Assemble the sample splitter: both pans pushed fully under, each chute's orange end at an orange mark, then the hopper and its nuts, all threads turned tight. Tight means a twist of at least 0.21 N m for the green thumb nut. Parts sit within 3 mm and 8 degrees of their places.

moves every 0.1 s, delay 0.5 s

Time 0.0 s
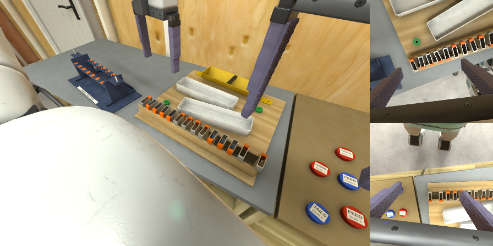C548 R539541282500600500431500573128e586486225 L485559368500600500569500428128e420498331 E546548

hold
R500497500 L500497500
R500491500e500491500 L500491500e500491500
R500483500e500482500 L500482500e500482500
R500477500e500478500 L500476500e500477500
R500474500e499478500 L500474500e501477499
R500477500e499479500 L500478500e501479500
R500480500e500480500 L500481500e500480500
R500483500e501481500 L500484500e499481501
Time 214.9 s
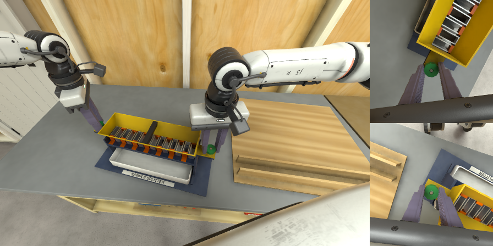C548 R523603316501600499400502510029e598534317 L428603341500600500517500401030e403515273 E483548

R499500500501544499500 L500500501500552500500
R499500500501544499500e497497501 L500500501500552500500
R499500500501544499500 L501500501500552500500
R499500500502544499500 L501500501501552500500
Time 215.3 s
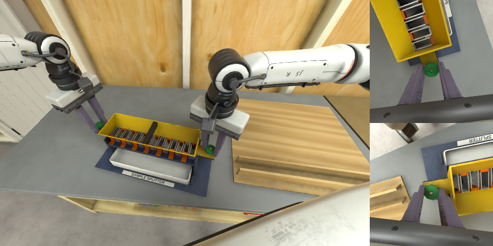C548 R524605316501600499434502575029e598535317 L428604341500600500435500424030e401519273 E483548

R499500501502544499500 L501500501501552500500e500502501
R499500501501544499500e497497501 L501500501500551500500
R499500501502544499500 L501500502500551500500
R499500501502544499500 L501500501500552500500
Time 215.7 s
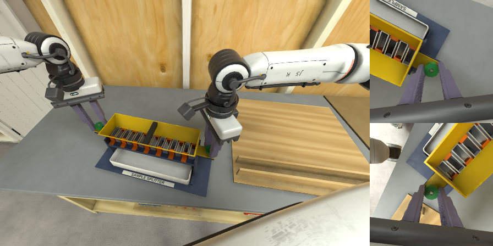C548 R524604316501600499495501600029e598534317 L428604341500600500400500493030e400521273 E483548

R499500501502544499500 L501500501501552500500
R499500501502544499500e497497501 L502500501500552499500
R500500501502545498500 L502500501500552499500
R500500501502545498500 L502500501500552499500
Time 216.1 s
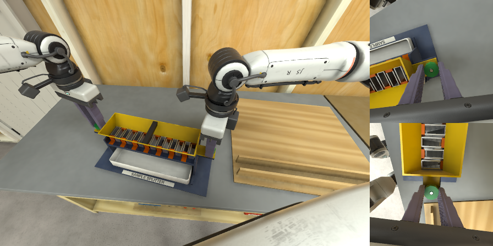C548 R524604316501600499552501586029e598533317 L428604341500600499418500558030e400523273 E483548

R500500501502544498500 L502500501500551499500
R500500501502544498500e494496502 L502500500500551499500
R500500501502544498500 L502500500500552499500
R500500501501544498500 L502500500500552499500e500500500
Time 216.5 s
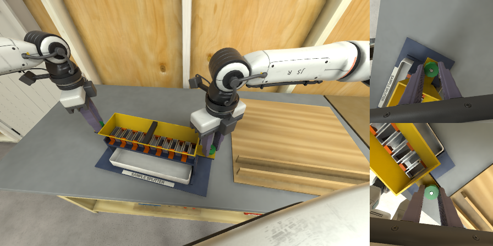C548 R523604316501600498596500526029e598533316 L428603341499600500493500600030e399525273 E483548

R500500501501544498500 L502500500500552499500
R500500501501544498500 L502500500500552500500
R500500501501544498500e494496502 L501500500500552500500
R501500501501541498510 L501500500500548500510
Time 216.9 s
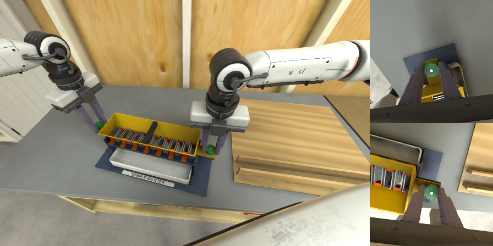C548 R523604316500600499595499469029e598532316 L428604342500600500558500582030e398527273 E483548

R501500501501526498500 L501500500500530500508
hold
hold
R500500500500500499500 L501500500499500500500
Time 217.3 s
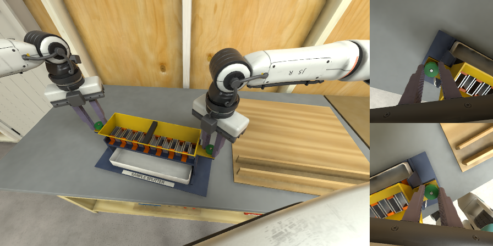C548 R523604316501600499548499412029e598532316 L428604342500600500600500508030e398528273 E483548

hold
L500501500500500500500
hold
hold
